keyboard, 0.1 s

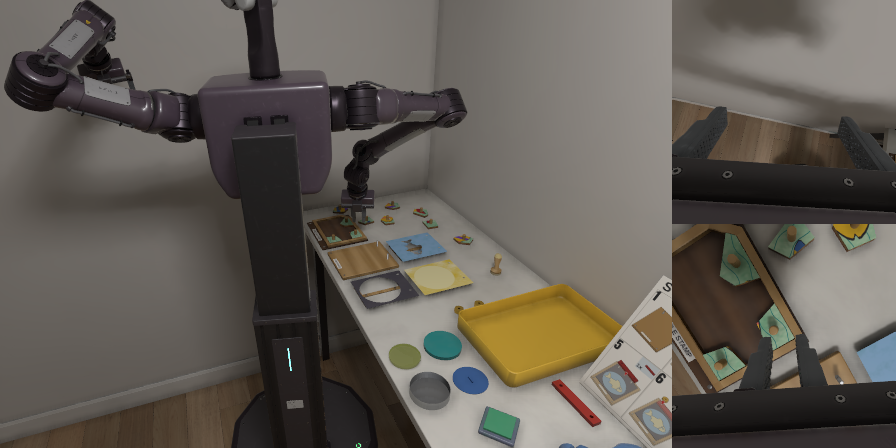R 51 758 1410, 3 95 31, 99 0 -12, 22. L -674 290 1343, -18 83 53, 90 -8 43, 110. Base. Camera 1668, -2 48 88, 100 4 0

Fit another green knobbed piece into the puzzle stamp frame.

R> d22 r1 w6 q2 z4
